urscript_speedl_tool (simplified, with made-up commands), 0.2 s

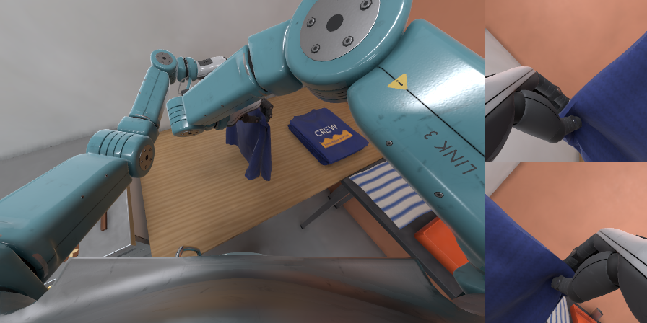R 57 314 372, 55 79 27, 71 -61 34, 1, tips 19 41 123, 21 59 127, 6 55 126. L -35 315 558, 55 79 27, -71 61 -34, 2, tips 19 -39 123, 22 -58 126, 7 -55 126. Base. Head 0 55. Camera 1477, 0 82 57, 100 0 0

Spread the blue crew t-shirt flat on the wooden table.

right: speedl(in_tool([0.002, 0.011, 0.004, 0.00, 0.05, -0.07]), a=5)
right: rq_move(255)
right: set_thumb([0.000, 0.000, 0.000])
right: set_index([0.000, 0.000, 0.000])
right: set_middle([0.000, 0.000, 0.000])
left: speedl(in_tool([-0.001, 0.007, -0.010, -0.01, -0.05, -0.07]), a=5)
left: rq_move(255)
left: set_thumb([0.000, 0.000, 0.000])
left: set_index([0.000, 0.000, 0.000])
left: set_middle([0.000, 0.000, 0.000])
set_base([0.000, 0.000, 0.00])
set_head([0.00, 0.00])
